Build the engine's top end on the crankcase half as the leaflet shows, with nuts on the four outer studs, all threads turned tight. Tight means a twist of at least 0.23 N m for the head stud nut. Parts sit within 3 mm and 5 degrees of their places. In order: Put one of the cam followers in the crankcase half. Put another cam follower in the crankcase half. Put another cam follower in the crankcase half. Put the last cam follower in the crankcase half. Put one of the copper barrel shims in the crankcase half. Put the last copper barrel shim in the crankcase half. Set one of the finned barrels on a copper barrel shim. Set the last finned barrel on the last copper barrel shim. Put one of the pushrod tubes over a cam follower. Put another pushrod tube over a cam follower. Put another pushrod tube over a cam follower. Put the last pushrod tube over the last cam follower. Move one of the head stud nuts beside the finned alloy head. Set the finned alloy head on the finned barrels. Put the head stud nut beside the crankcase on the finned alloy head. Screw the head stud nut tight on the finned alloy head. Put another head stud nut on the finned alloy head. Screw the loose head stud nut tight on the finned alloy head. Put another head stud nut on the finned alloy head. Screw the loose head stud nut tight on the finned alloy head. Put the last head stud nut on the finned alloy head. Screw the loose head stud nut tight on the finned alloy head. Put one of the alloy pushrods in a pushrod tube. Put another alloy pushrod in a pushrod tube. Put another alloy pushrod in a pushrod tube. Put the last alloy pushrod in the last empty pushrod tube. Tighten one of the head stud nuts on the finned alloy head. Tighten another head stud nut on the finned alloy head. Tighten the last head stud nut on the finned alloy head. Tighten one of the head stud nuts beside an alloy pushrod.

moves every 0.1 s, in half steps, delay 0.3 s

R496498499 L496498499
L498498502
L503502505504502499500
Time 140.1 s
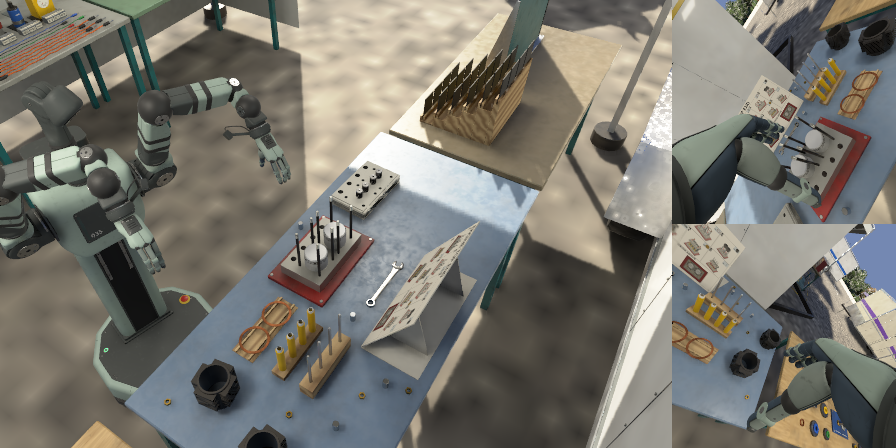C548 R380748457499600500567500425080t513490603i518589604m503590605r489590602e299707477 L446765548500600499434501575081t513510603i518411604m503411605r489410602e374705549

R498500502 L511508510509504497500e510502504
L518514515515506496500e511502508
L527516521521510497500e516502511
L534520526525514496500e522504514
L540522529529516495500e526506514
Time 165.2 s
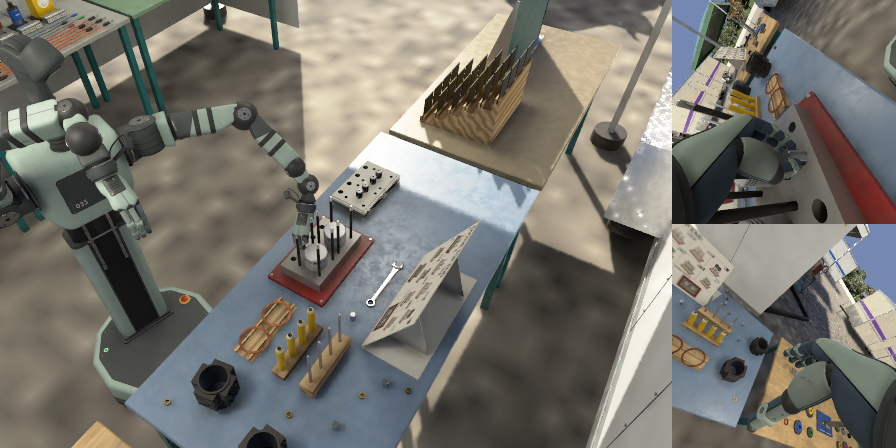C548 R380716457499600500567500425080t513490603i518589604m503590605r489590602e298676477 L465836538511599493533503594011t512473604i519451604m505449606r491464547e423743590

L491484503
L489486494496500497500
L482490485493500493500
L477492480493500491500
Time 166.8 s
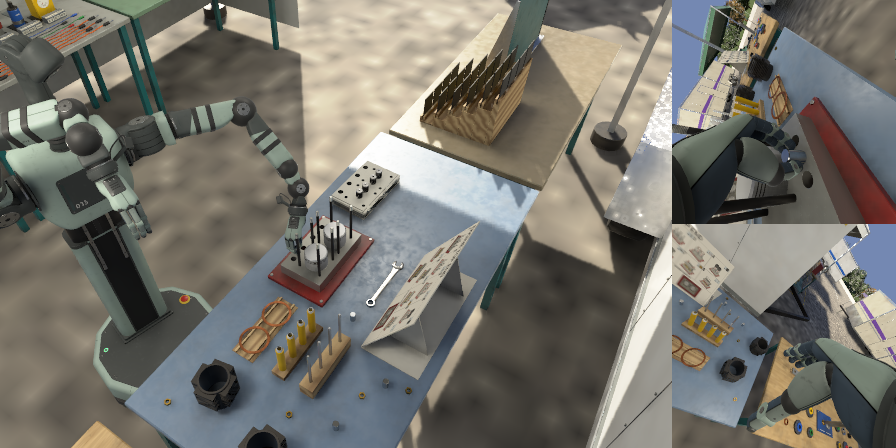C548 R381716457499600500567501425080t513490603i518589604m503590605r489590602e298676477 L461835533518598488533506594015t512476604i520448604m505447606r491464547e421742594

hold
Lr500501504
Lm500500499
Lr500500502
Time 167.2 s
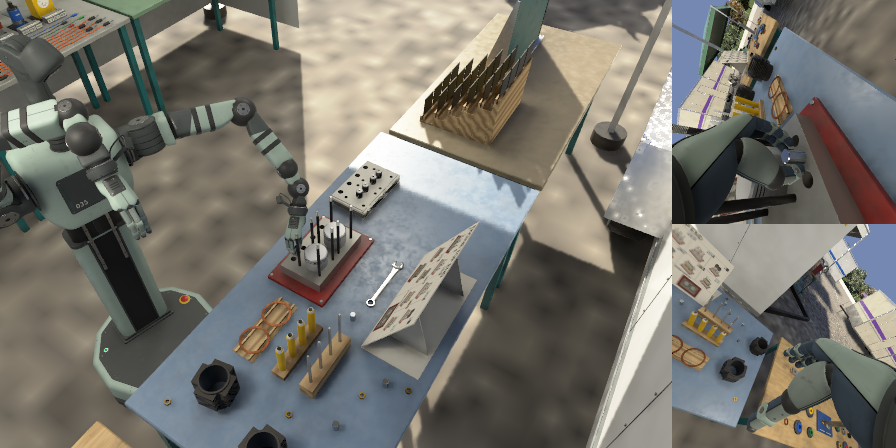C548 R380716457499600500567500425080t513490603i518589604m503590605r489590602e298676477 L461835533518598488533506594026t512481604i520442605m505441606r491466552e421742594

hold
hold
L498486502t500501500i500499500m500499500
L496474499
L496472499
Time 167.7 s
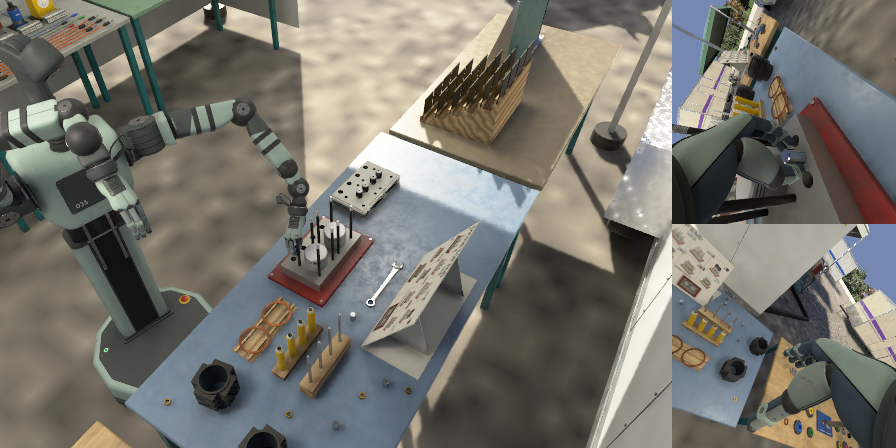C548 R380716457499600500567500425080t513490603i518589604m503590605r489590602e298676477 L461835533518598488533506594026t512480604i520442605m505441605r491466555e421742594

L496474501
L496482501
hold
hold
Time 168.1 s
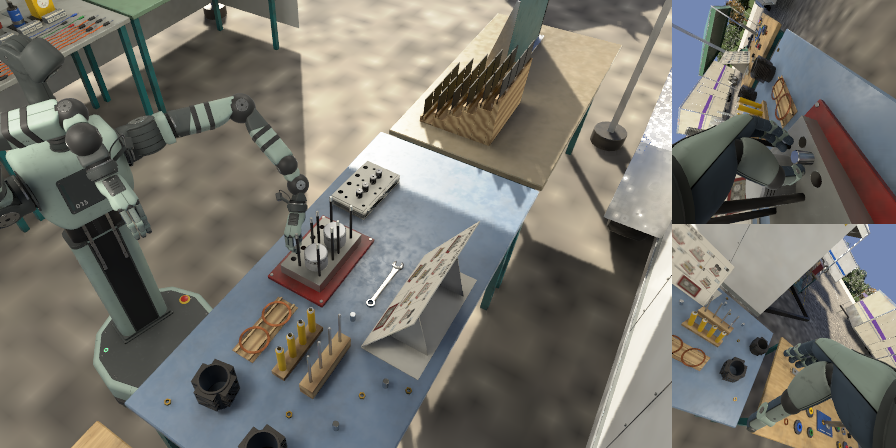C548 R380716457499600500567500425080t513490603i518589604m503590605r489590602e298676477 L461830533518598488533506594028t512481604i520441605m505440605r491466555e420740597

hold
L498508500
L498518502
L498520502
L500518502500500500500
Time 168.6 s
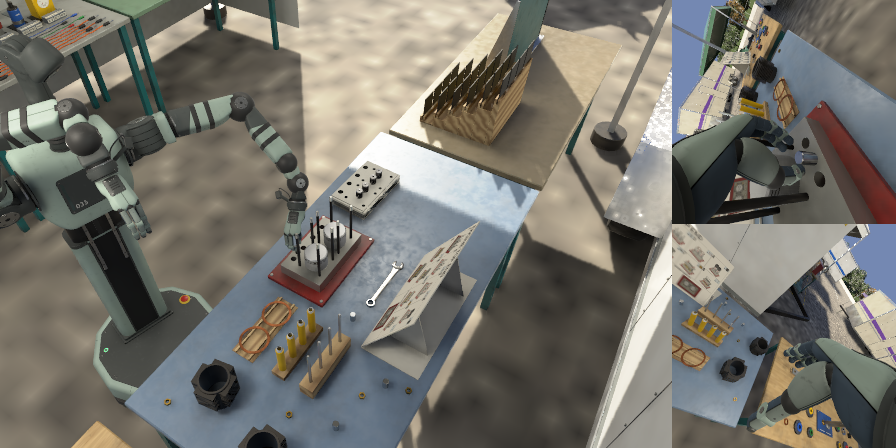C548 R381716457499600500567500425080t513490603i518589604m503590605r489590602e298676477 L461830533518598488533506594028t512481604i520441605m505440605r491466555e420740597

L498510500
hold
L496496501500500500500
Lt501499500i500501500m500501500
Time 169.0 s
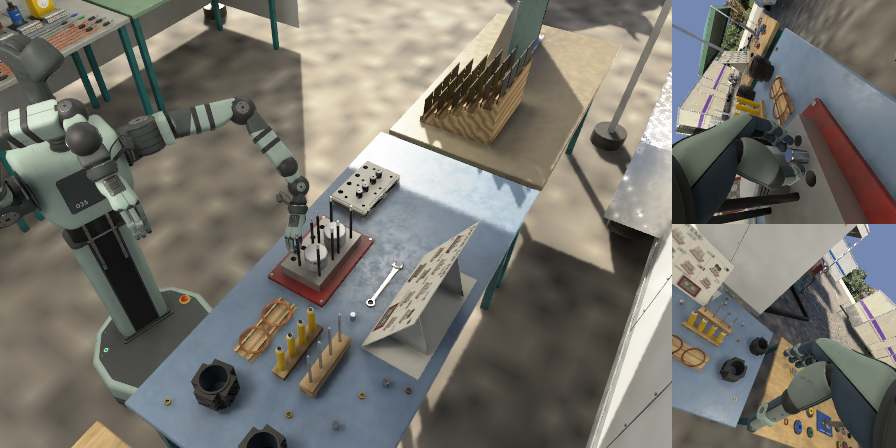C548 R381716457499600500567500425080t513490603i518589604m503590605r489590602e298676477 L461835534518598488533505594028t512481604i520441605m505440605r491466555e421741594

L498498502t501496500i500505500m500505500
Lt500492500i500508500m500508500
Lt500491500i500504500m500504500
Lt500497500i500505500m500505500
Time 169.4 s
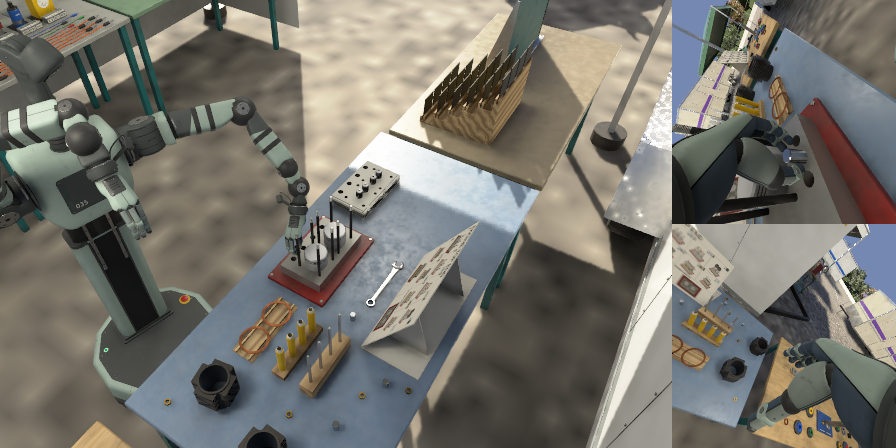C548 R380716457499600500567500425080t513490603i518589604m503590605r489590602e298676477 L461835534518598488533506594027t512480604i520441605m505441605r491466555e421741594

Lt500498500m500504500
Li499501500m500501500
Lt501494498i499502499m500502499r500500498
Lt501489497i499503499m500503498
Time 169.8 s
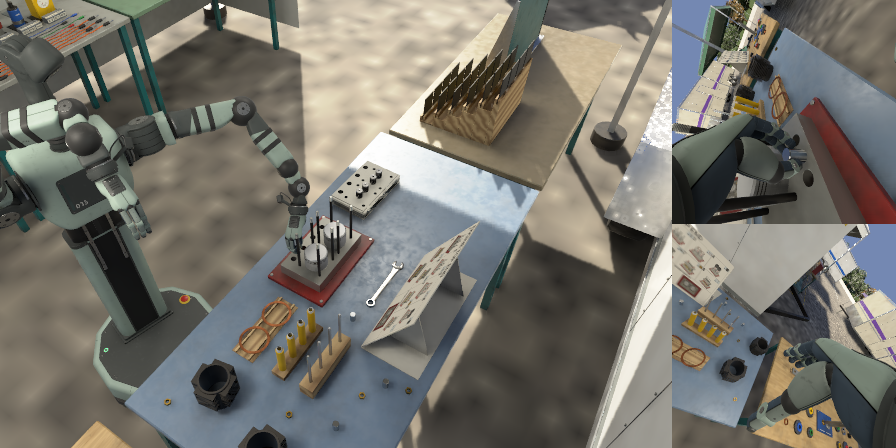C548 R381716457499600500567500425080t513490603i518589604m503590605r489590602e298676477 L461835534518598488533506594014t513474604i520448605m505447605r491466555e421741594

Lt501490497r500500498
L496496499t500492498i499504499m500504498r500500498
L496486499t500495499m500504499r500500498
L498476500r500500498
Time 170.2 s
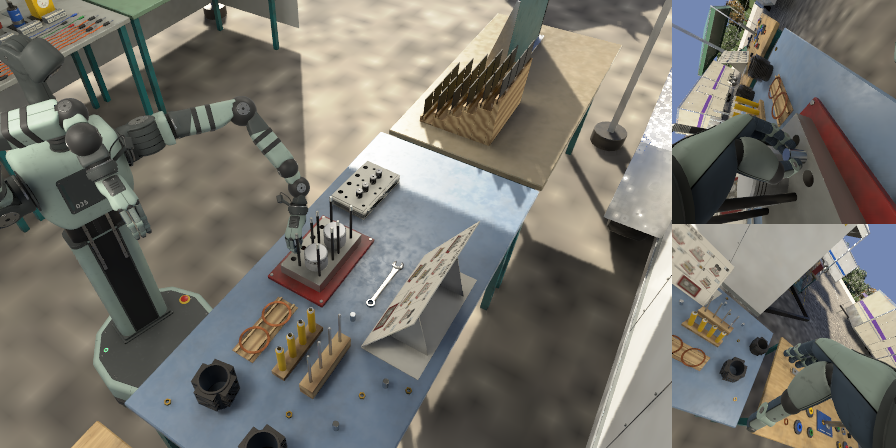C548 R381716457499600500567500425080t513490603i518589604m503590605r489590602e298676477 L461835534518598488533506594012t513472604i520448605m505447605r491466554e421742594

L498474502i500503499r500500498
L496476501t500493498m500503499r500500498
hold
L496494499r500499498
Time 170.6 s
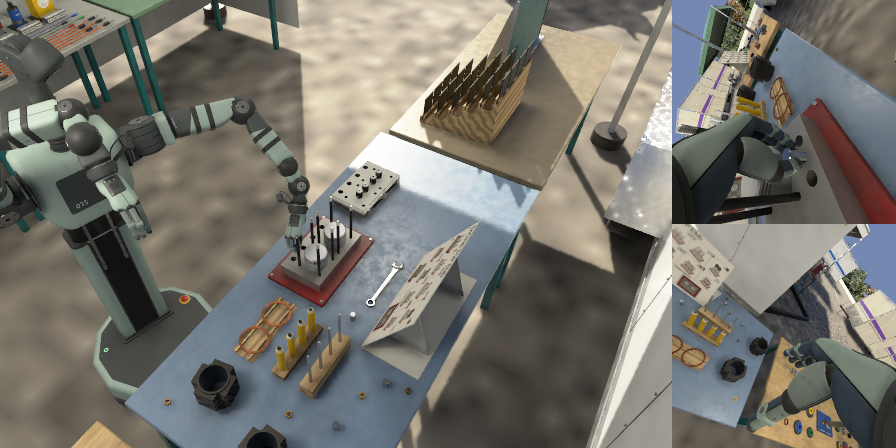C548 R381716457499600500567500425080t513490603i518589604m503590605r489590602e298676477 L461832534518598488533506594012t513473604i519449605m505448605r492466551e420740596

hold
hold
L507504509503500505500
L517510519505500507500r500499499
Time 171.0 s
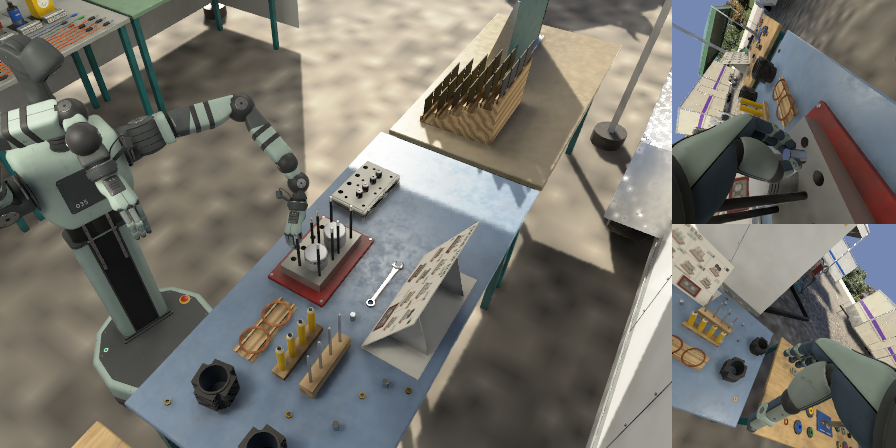C548 R380716457499600500567500425080t513490603i518589604m503590605r489590602e298676477 L461830534518598488533506594012t513473604i520449605m505448605r491465549e420739597

L519512521505500509500
L515510519505500507500
L508504512503500505500
hold
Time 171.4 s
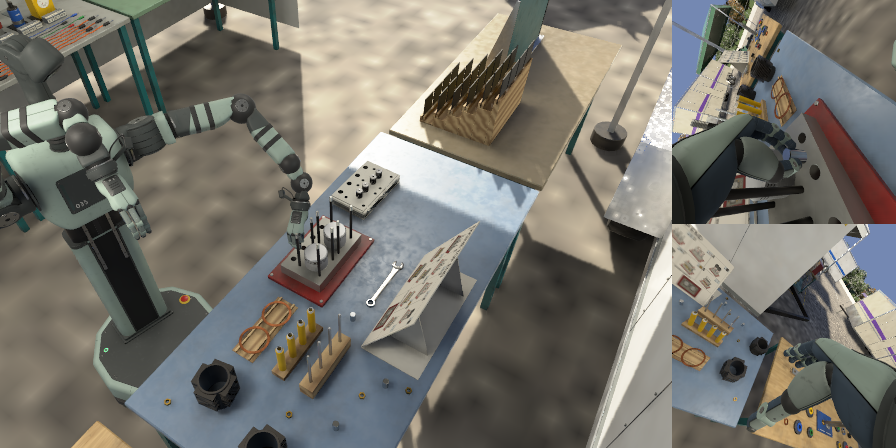C548 R380716457499600500567500425080t513490603i518589604m503590605r489590602e298676477 L463832536514599490533505594012t512473604i520449605m505448605r491464548e422740593

hold
L494504499502500500500
L494512501502500502500
L496516501
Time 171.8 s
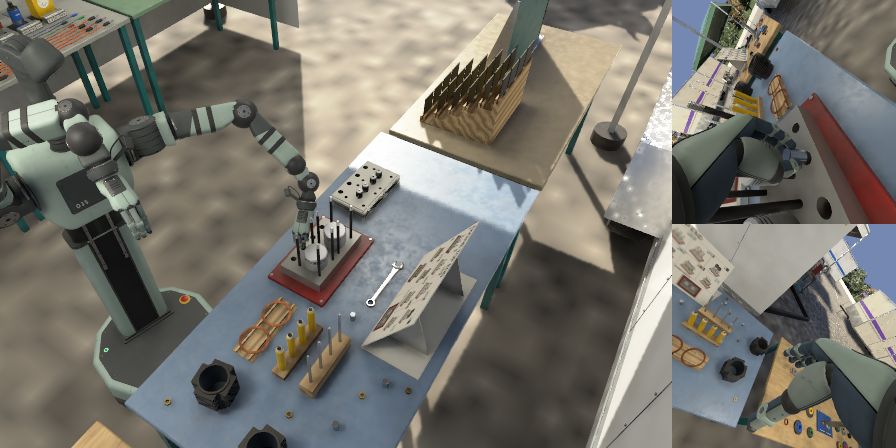C548 R381716457499600500567500425080t513490603i518589604m503590605r489590602e298676477 L465833538510599492533504594012t512473604i520449605m505448605r491464548e422741591

L498514502
L496510499
Lt501492497m500504498
L496500499t502490497r500500499
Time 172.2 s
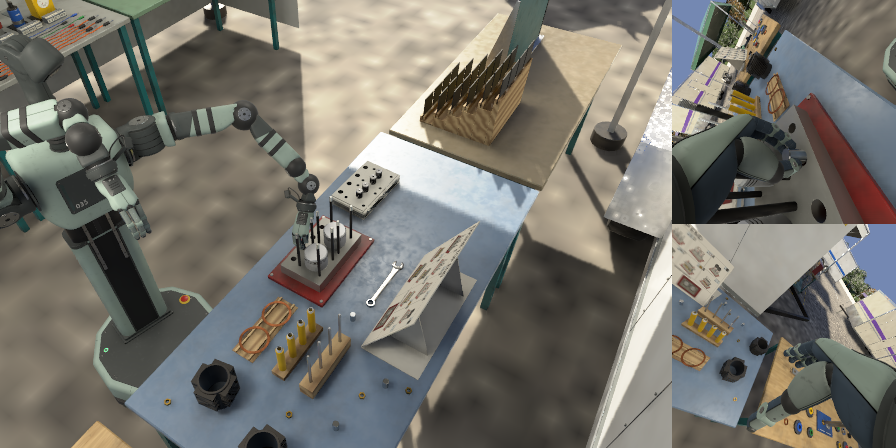C548 R380716457499600500567500425080t513490603i518589604m503590605r489590602e298676477 L465836538509599493533504594012t512473604i520449605m505448605r491464548e423743589

Lt502489497m500504498
hold
L496490499
L494482497
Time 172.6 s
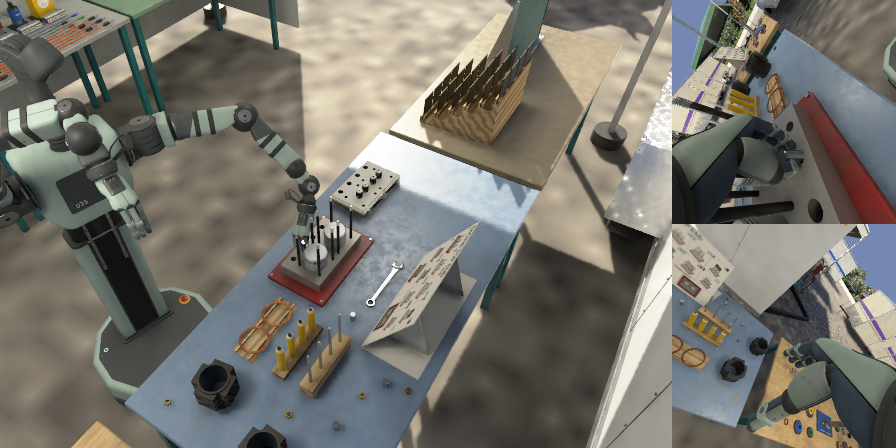C548 R380716457499600500567500425080t513490603i518589604m503590605r489590602e298676477 L465836538509599493533504594012t512473604i520450605m505448605r491464547e423743589

L487484492497500495500
L480492487495500491500t501491497i499504499m499506498
L477496482494500489500e494502521
L479498480494500489500e493506517
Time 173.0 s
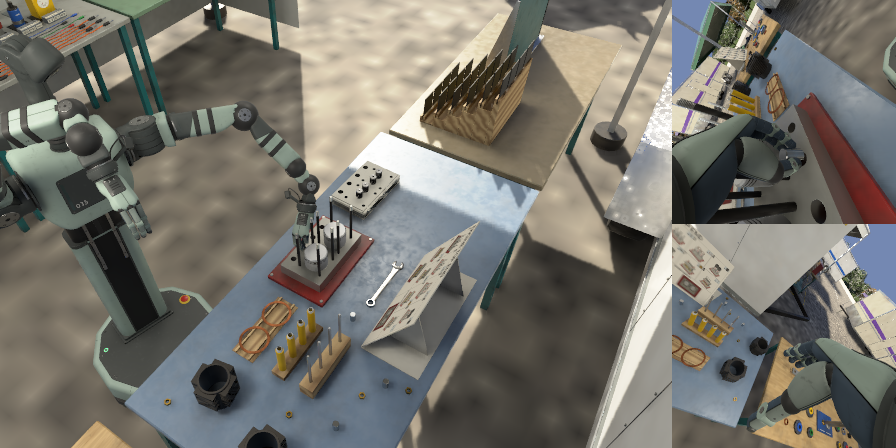C548 R381716457499600500567501425080t513490603i518589604m503590605r489590602e298676477 L465835537510599492533504594011t512472604i520449605m505447605r491464547e423742590

L486504489497500491500
L493506495t501494498i500503499m500504498
L494504497t500498500i500501500m500501500
Lt500501500i500499500m500499500
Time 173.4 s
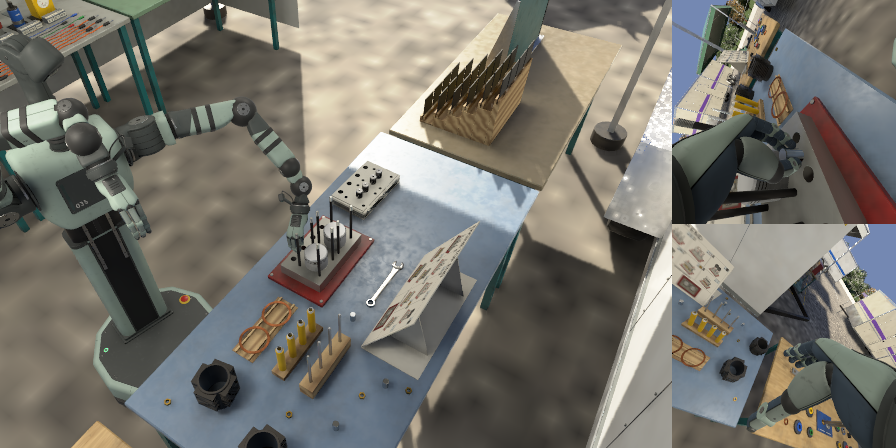C548 R380716457499600500567500425080t513490603i518589604m503590605r489590602e298676477 L461834534517598488533505594011t513472604i520449605m504448605r491464547e421742594

hold
Li500499500m500499500
Lt500501500i500499500m500499500
Lt500503500i500497500m500497500
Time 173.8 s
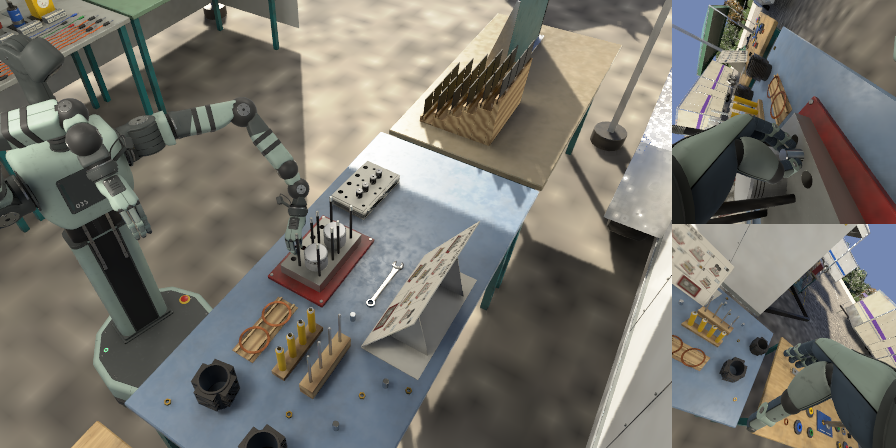C548 R381716457499600500567501425080t513490603i518589604m503590605r489590602e298676477 L461836533518598488534505594014t513473604i520448605m504446605r491464547e421742594

Lt500505500i500495500m500495500r500501502
Lt500505500i500495500r500502505
Lm501498500r500502506
Lr500501505
